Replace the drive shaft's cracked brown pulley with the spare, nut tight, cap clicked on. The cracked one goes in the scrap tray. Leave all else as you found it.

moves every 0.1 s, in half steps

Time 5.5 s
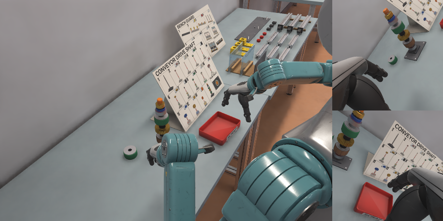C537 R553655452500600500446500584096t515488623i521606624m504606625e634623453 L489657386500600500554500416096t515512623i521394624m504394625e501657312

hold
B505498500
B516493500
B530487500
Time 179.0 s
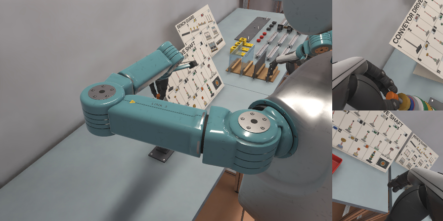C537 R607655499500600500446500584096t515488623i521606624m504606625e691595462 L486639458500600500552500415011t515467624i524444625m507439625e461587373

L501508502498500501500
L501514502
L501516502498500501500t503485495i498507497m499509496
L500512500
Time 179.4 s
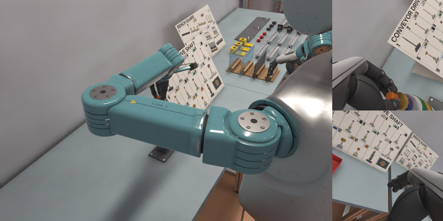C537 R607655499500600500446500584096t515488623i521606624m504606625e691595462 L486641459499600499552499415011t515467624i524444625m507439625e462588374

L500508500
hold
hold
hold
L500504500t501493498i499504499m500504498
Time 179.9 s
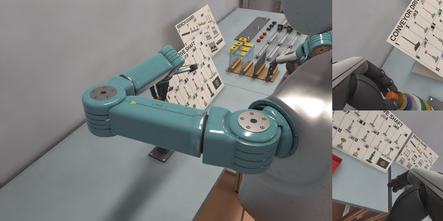C537 R607655499500600500446500584096t515488623i521606624m504606625e691595462 L486642459499600499552499415011t516467624i524443625m506440625e462589374

L500508500t499500500i500501500m500501500
Lt500501500i500499500m500499500
Lt500501500i500498500m500498500
Lt500501500i500498500m500497500
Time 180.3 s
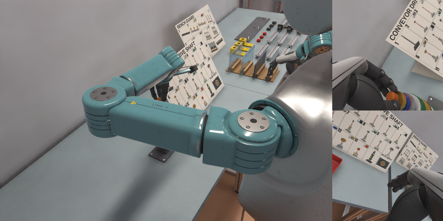C537 R607655499500600500446500584096t515488623i521606624m504606625e691595462 L486643459499600499552499415015t515470624i525442626m506438625e462589374

Lt500502500i500497500m500497500
L500490500t500504500i500492500m500496500
L499480498t500497500i499504500m500503500
L499474498502500499500t500494500
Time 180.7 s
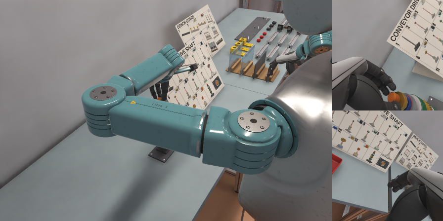C537 R607655499500600500446500584096t515488623i521606624m504606625e691595462 L486641459499600499552499415021t515472624i524437626m506435625e462588374

L499476498m500505500
L497484499502500499500t500495500i500507499m500505500
L497496499t500496500i500506500m500505500
L500508500t500496500i500505500m500505500
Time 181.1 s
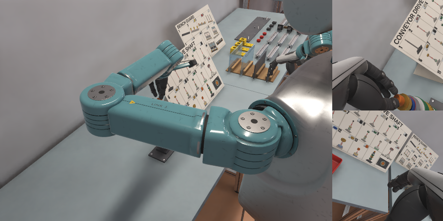C537 R607655499500600500446500584096t515488623i521606624m504606625e691595462 L485638458500600500552500415005t515465624i524447626m506442625e461587373

L500516500t500496500m500505500
L500518500t500495500m500505500
L500518500t500495500m500504500
L502518499t500497499i500501499m500501500
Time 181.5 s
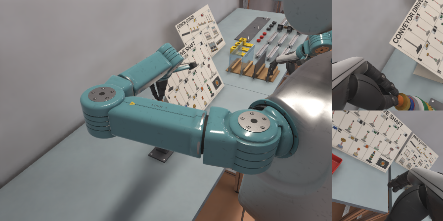C537 R607655499500600500446500584096t515488623i521606624m504606625e691595462 L485640459500600501552501415000t515460625i524450626m506448625e461589373

L501514497t500495498i499504499m500501500
L501504497t500499498i500499500m500496500
L501492497t500508500i501490501m500489501
L499488498t500514500i501482501m500485501
